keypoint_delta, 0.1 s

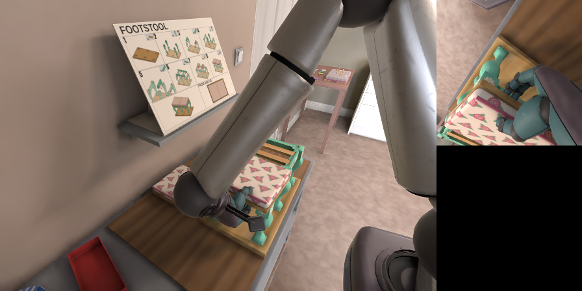R 81 423 396, 56 22 80, -12 98 -18, 31, tips 15 24 124, 24 69 125, 6 70 125, -10 41 57, -21 41 52. Base. Camera 659, 1 55 84, 100 -1 0

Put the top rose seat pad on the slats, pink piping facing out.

R507499512500515495503487500t502528491i498485496m500487495r499501499l500501499 B500500500
